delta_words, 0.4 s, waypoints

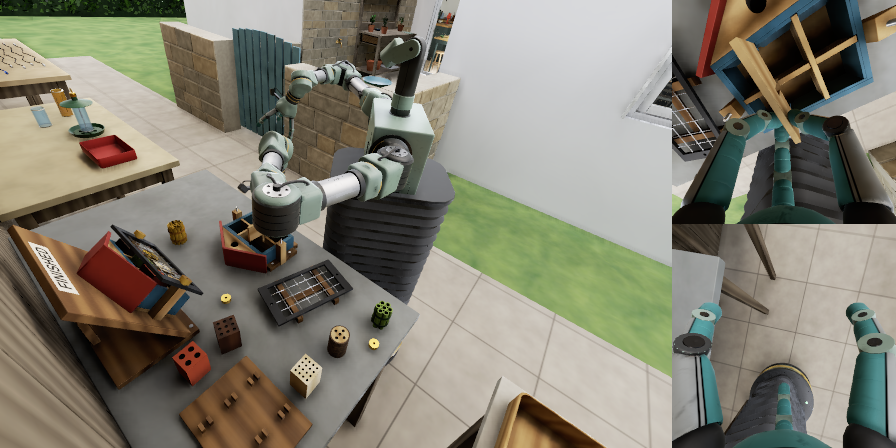R -205 540 1302, -45 88 14, 78 31 54, 142, tips 0 -82 147, 71 41 147, -71 41 147. L -135 614 761, -5 100 -3, -77 -2 63, 2, tips 0 13 146, 6 -5 144, -4 -5 145. Base. Camera 738, 7 63 77, 99 -11 0

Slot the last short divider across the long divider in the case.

R right 0t500500500m500500500 L left 1 down 10 tipnear 1 ccw 1 tipleft 2 open 17t500477486i477515481m524517478 B500500500
